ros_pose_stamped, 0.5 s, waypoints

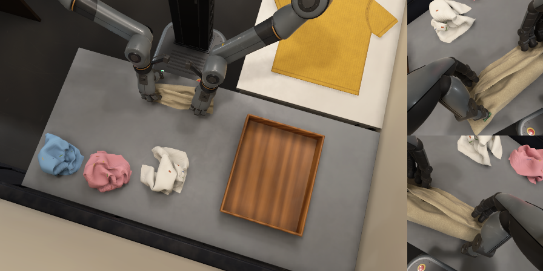R 433 51 44, -34 15 -93, 94 6 -34, 60, tips 17 8 124, 27 85 126, 6 85 125, -16 86 122. L 430 211 42, -33 -16 -93, -94 2 33, 59, tips 16 -9 124, 27 -84 126, 6 -85 126, -16 -84 122. Base. Camera 787 349 1165, -19 -6 -98, -30 95 0
right_pose: {position: {x: 0.4329, y: 0.0514, z: 0.0439}, orientation: {x: -0.683, y: -0.706, z: 0.066, w: 0.178}}
right_gripper: {position: 0.0600}
right_thumb: {thumb_x: 0.0172, thumb_y: 0.0082, thumb_z: 0.1241}
right_index: {index_x: 0.0270, index_y: 0.0849, index_z: 0.1256}
right_middle: {middle_x: 0.0056, middle_y: 0.0846, middle_z: 0.1255}
right_ring: {ring_x: -0.0161, ring_y: 0.0862, ring_z: 0.1219}
left_pose: {position: {x: 0.4295, y: 0.2109, z: 0.0422}, orientation: {x: 0.698, y: -0.690, z: -0.062, w: 0.178}}
left_gripper: {position: 0.0591}
left_thumb: {thumb_x: 0.0165, thumb_y: -0.0086, thumb_z: 0.1244}
left_index: {index_x: 0.0269, index_y: -0.0837, index_z: 0.1262}
left_middle: {middle_x: 0.0056, middle_y: -0.0846, middle_z: 0.1256}
left_ring: {ring_x: -0.0159, ring_y: -0.0845, ring_z: 0.1223}
base: {forward: 0.0000, left: 0.0000, turn_left: 0.000}

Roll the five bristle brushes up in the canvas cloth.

right_pose: {position: {x: 0.4327, y: 0.0513, z: 0.0492}, orientation: {x: -0.682, y: -0.711, z: 0.050, w: 0.162}}
right_gripper: {position: 0.0710}
right_thumb: {thumb_x: 0.0171, thumb_y: 0.0031, thumb_z: 0.1233}
right_index: {index_x: 0.0272, index_y: 0.0904, index_z: 0.1247}
right_middle: {middle_x: 0.0056, middle_y: 0.0905, middle_z: 0.1245}
right_ring: {ring_x: -0.0166, ring_y: 0.0904, ring_z: 0.1208}
left_pose: {position: {x: 0.4291, y: 0.2108, z: 0.0472}, orientation: {x: 0.699, y: -0.695, z: -0.044, w: 0.162}}
left_gripper: {position: 0.0699}
left_thumb: {thumb_x: 0.0165, thumb_y: -0.0036, thumb_z: 0.1238}
left_index: {index_x: 0.0275, index_y: -0.0891, index_z: 0.1249}
left_middle: {middle_x: 0.0056, middle_y: -0.0904, middle_z: 0.1245}
left_ring: {ring_x: -0.0165, ring_y: -0.0893, ring_z: 0.1212}
base: {forward: 0.0003, left: 0.0000, turn_left: 0.000}
